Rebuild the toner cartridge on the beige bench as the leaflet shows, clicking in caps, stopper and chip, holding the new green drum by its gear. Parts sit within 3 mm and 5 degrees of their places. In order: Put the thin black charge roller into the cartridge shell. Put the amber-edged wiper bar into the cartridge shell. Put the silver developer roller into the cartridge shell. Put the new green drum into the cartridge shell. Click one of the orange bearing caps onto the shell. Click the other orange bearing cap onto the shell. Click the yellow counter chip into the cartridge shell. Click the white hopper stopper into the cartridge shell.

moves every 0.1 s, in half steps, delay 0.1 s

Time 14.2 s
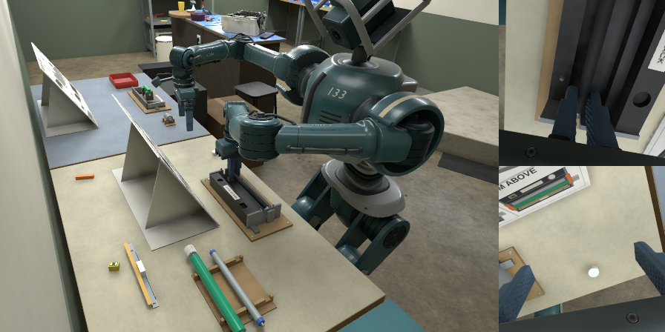C532 R451628521500600500464500593110e496578581 L494659482500600499414500448011e508584410

L500526500
L500514500
hold
hold
hold
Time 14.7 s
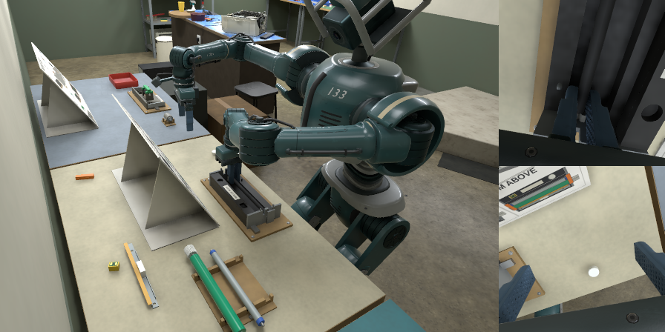C532 R451628520500600500464500593110e496578581 L494661482500600500414500448011e508586411

L500504500500500500510
L500504500500500500507
hold
hold
L500486500
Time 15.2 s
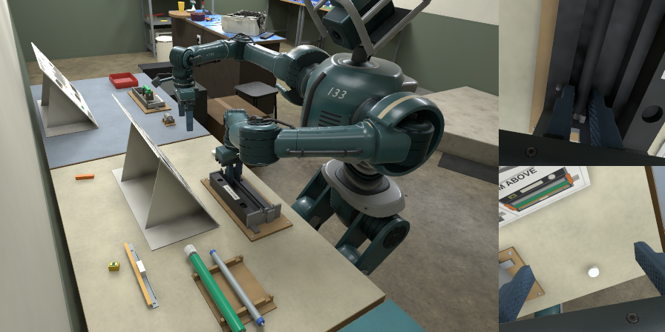C532 R451628521500600500464500593110e496578581 L494661482500600500414500448018e508586411

L500458500
L500430498500502500533
L501412494500506500500
L504418469500512500500
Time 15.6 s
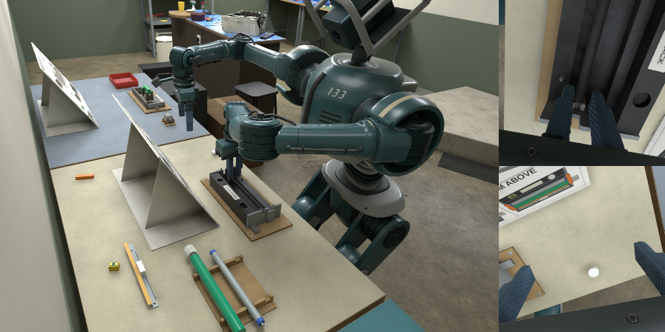C532 R451628521500600500464500593110e496578581 L494651481500600500414500449027e508579409

L504442433500520500500
L507468406500526500500
L507488396500530500500
L507500396500532500500
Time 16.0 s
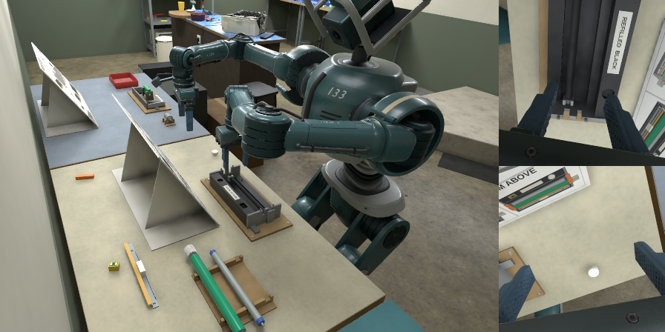C532 R451628520500600500464500593110e496578581 L496640464499600500406500466051e512574391

L506504392498534500500
L508506392498534498500
L507506396498536498500e550496414
L507506398500536500500e557494419
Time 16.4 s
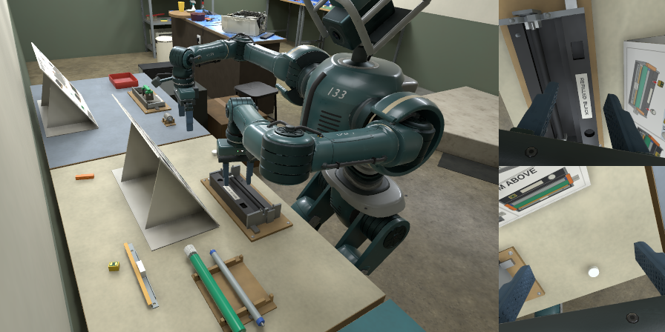C532 R451628520500600500464500593110e496578581 L497640444500600500401500488051e521574371

L505504396500538500500e563500420
L501504399500536500500
L495504400498536500500
L488504403498538500500
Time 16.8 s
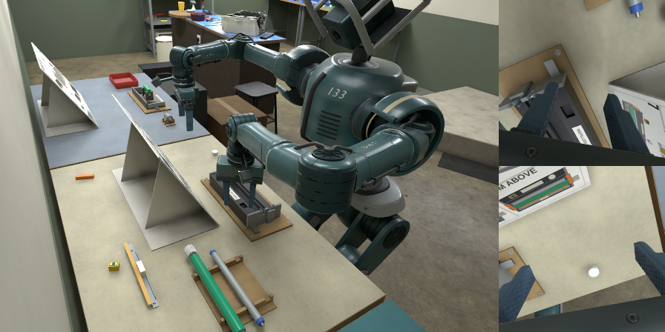C532 R451628520500600500464500593110e496578581 L498641422500600500401499515051e536575355

L476504406500538500500
L461506411500536500500
L444506419498536500500
L428504436498538500500
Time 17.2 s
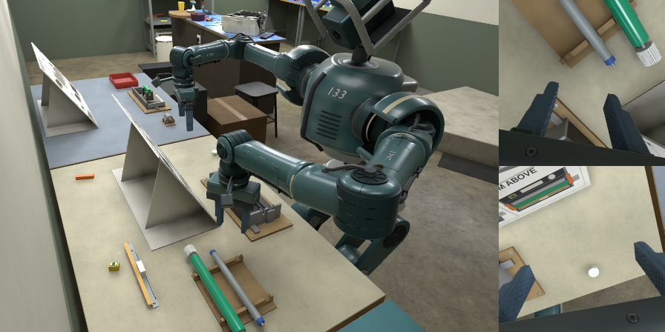C532 R451628520500600500464500593110e496578581 L492642402500600501409499541051e544577348

L412504452500538500500
L403504472500536500500e451504536
L395502487498536502500e438500549
L392504496498534502500
